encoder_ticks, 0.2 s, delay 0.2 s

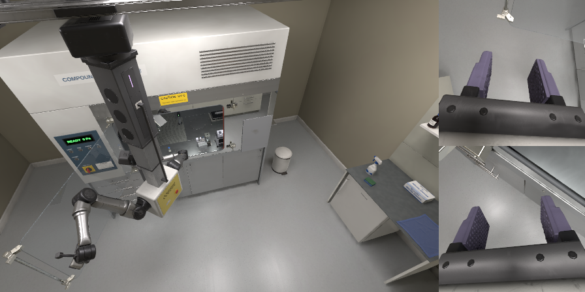R joints 27 56 -39 133 -152 86 61, 463 -290 89, 62 -7 -78, -12 -99 0, 71. L joints 152 21 51 106 71 102 -120, 42 647 500, 62 26 -74, 38 -93 0, 50. Torso joints 358. Base. Camera -854 642 1722, 32 -64 -69, -90 -43 -2
2355,2685,1599,3558,315,3031,2747,71,3780,2286,2623,3248,2858,3210,687,50,358,0,0,2048

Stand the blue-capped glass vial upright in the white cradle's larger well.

2285,2780,1670,3551,324,2970,2816,71,3780,2287,2623,3249,2859,3209,686,50,358,0,0,2048
